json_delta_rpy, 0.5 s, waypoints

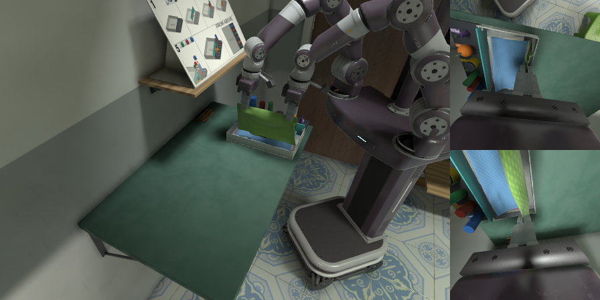R 487 -213 177, 10 -9 -99, 69 72 0, 2. L 357 -86 176, 6 -6 -100, 70 72 0, 3. Base. Camera 816 644 704, -21 -74 -64, -96 29 -1

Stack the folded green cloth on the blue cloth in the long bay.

{"right": {"position": {"x": 10.2, "y": -11.3, "z": -16.6}, "rotation": {"roll": -0.1, "pitch": 0.0, "yaw": 0.0}, "grip": 0.00}, "left": {"position": {"x": 10.2, "y": -11.0, "z": -15.2}, "grip": 0.00}, "base": {"forward": -0.1, "left": -0.1, "turn_left": 0.0}}
